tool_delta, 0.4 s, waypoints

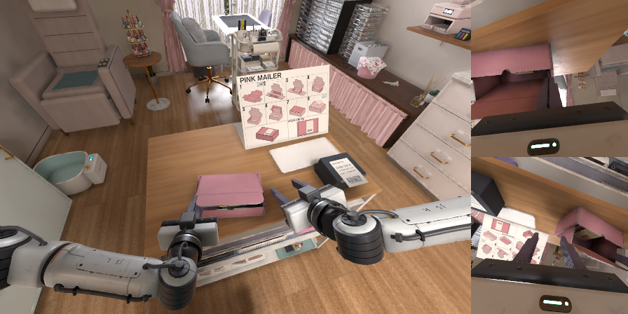R 144 469 299, -19 63 75, -92 16 -36, 58. L -113 507 285, -5 47 88, -100 3 -7, 2. Base. Head -3 48. Camera 1302, 0 74 67, 100 0 0

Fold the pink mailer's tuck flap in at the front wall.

R462530479476524456500 L500500500500500500498 B500500500
